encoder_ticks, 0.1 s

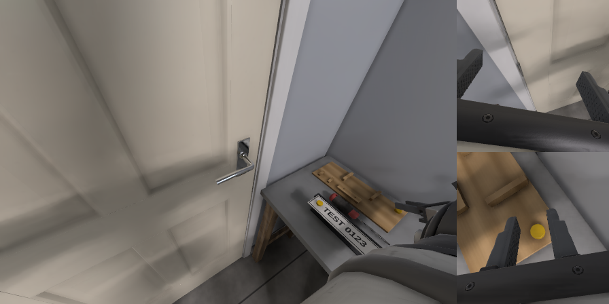R joints -35 32 71 66 -96 62 -67, 134 -716 849, 68 -21 -71, -29 -96 0, 32. L joints 97 134 -44 121 -51 79 -29, 222 445 1327, 83 -15 -54, -34 -90 -28, 110. Torso joints 484. Base. Head -26 41. Camera 116 -37 1365, 68 -33 -66, -44 -90 0
1652,2415,2851,2793,958,2757,1284,32,3149,3570,1551,3423,1468,2943,1718,110,484,0,0,2048,1754,2517

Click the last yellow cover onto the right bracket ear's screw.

1658,2416,2846,2780,959,2753,1273,32,3148,3570,1551,3423,1468,2943,1718,110,484,0,0,2048,1755,2517
